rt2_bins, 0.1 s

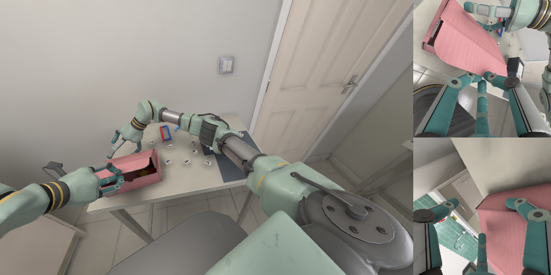R 656 64 961, 11 71 -70, -94 -15 -31, 96, tips 0 -56 147, 49 28 147, -48 28 147. L 458 71 1023, 51 -53 -68, 52 -44 73, 4, tips 0 12 148, 7 -5 146, -9 -5 147. Base. Camera 97 -43 1411, 63 -40 -66, -53 -85 0

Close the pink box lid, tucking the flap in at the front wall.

0 128 128 128 128 128 128 80 128 128 128 128 128 128 128 128 128 128 128 127 128 128 128 238 128 127 127 128 128 128 128 128 128 128 128 128
